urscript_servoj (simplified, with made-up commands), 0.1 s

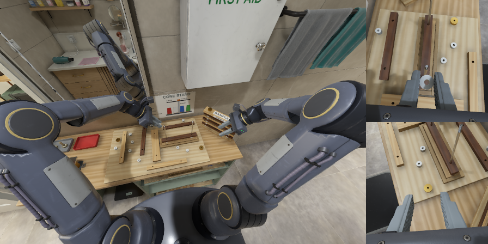R joints 7 13 -29 108 30 66 54, 386 -294 216, 17 62 -77, 97 -26 1, 38. L joints -12 34 -1 92 19 52 90, 497 26 220, 1 -57 -82, -100 -1 0, 19. Torso joints 512. Base. Camera 49 -16 742, 63 -13 -76, -20 -98 0
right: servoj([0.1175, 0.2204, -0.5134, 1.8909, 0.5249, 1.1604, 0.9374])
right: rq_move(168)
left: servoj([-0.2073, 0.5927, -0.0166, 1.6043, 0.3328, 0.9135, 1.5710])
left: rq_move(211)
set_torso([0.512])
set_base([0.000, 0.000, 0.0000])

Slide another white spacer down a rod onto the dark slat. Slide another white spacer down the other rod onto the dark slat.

left: servoj([-0.2357, 0.6093, -0.0149, 1.5938, 0.3331, 0.8997, 1.5973])
left: rq_move(229)
